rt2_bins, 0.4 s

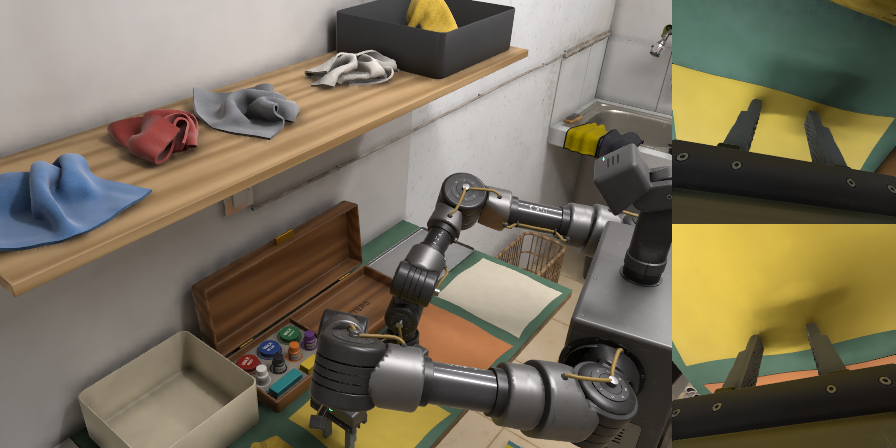R 456 68 15, 0 0 -100, 98 -21 0, 50. L 502 271 15, 0 0 -100, 98 -21 0, 50. Base. Camera 81 1042 1060, 42 -75 -52, -87 -49 0

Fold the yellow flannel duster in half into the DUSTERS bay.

0 128 128 125 128 128 128 139 127 128 125 128 128 128 140 128 128 128
